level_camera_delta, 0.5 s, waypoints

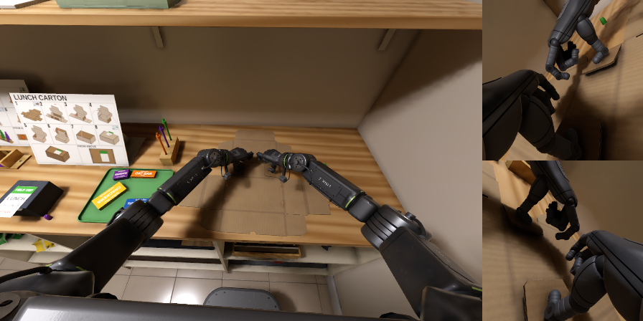R 98 609 482, -24 94 24, -68 -34 65, 31, tips 12 9 91, 13 69 91, 5 37 63, -8 34 55, -18 33 50. L 17 609 487, 28 94 20, -76 35 -55, 31, tips 13 -9 91, 13 -68 92, 5 -37 62, -8 -33 55, -18 -33 50. Base. Head 3 50. Camera 631, 0 77 64, 100 0 0

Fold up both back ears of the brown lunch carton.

R498470499500500500498t500501499i500500500m500500499r500499501l500499499 L501469500500500500499t499499499i500500499m500500500r500500501l500500499 B500500500
